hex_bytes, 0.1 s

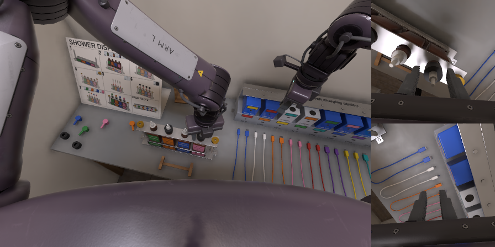R 326 453 313, 0 100 0, 54 0 84, 22. L 56 536 243, 0 100 0, 98 0 19, 46. Base. Camera 679, 0 88 48, 100 0 0

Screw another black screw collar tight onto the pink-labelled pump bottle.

800800800800800800CDD80080080080080080087C800800800
